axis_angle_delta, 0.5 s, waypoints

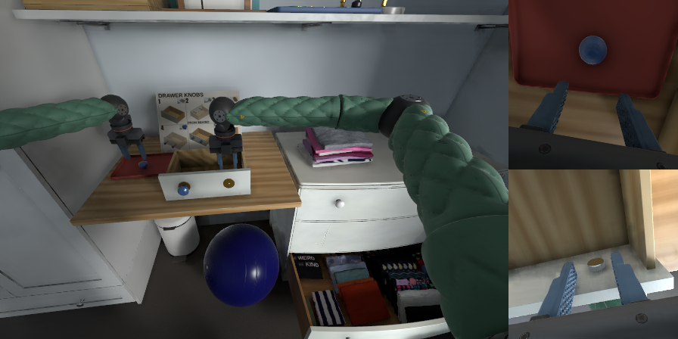R 765 -94 112, 0 0 -100, -15 -99 0, 40. L 964 261 95, 8 -1 -100, -24 -97 -1, 56. Base. Camera 150 -22 534, 78 -22 -58, -27 -96 0

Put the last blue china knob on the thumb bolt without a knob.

right position: 0.0 -0.1 0.0; rotation: 0.96 -0.26 0.13 0.1
left position: 4.3 0.0 -1.5; rotation: 0.11 0.87 0.48 4.9
base: 0.0 0.0 0.0
